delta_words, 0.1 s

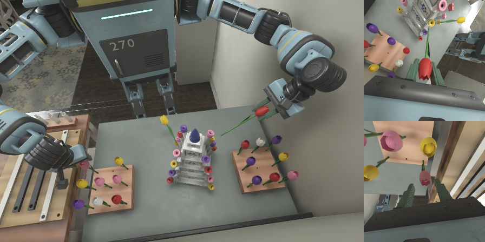R -413 648 226, -11 97 22, -89 0 -45, 52. L 250 510 343, -44 90 7, -45 -29 84, 28. Base. Camera 853, -3 85 53, 100 3 0

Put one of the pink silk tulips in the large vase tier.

L left 1 down 4 away 4 tipaway 2 ccw 3 close 1 B500500500
